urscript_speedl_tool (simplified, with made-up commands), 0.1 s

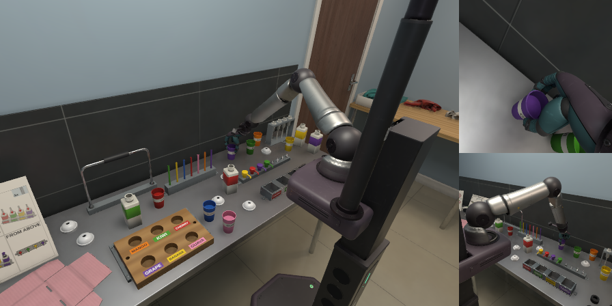R 53 754 1300, 0 100 0, -71 0 71, 44, tips 15 16 124, 24 76 125, 6 75 125, -10 40 63, -21 39 57. Base. Camera 828, 3 52 86, 100 -5 0

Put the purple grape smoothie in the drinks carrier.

speedl(in_tool([-0.003, 0.002, -0.218, 0.00, 0.00, 0.00]), a=5)
rq_move(176)
set_thumb([0.000, 0.000, 0.000])
set_index([0.000, 0.000, 0.000])
set_middle([0.000, 0.000, 0.000])
set_ring([0.000, 0.000, 0.000])
set_little([0.000, 0.000, 0.000])
set_base([0.000, 0.000, 0.00])
